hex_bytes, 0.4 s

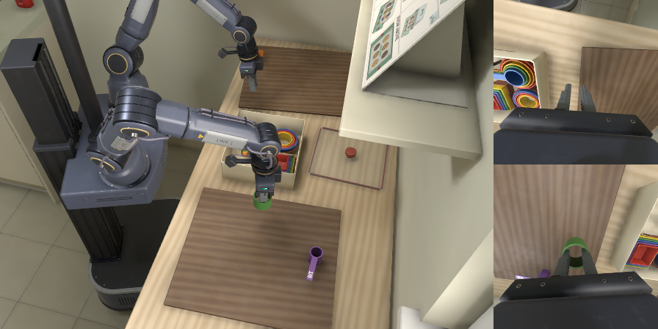R 46 1004 744, 0 100 0, -4 0 100, 23. L 26 1019 1240, 15 99 -3, 18 0 98, 17. Base. Camera 1143, 0 76 65, 100 0 0

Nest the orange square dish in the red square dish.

6A5C737FC7EF7F0705C4A890C597F180987A7D5D77800800800
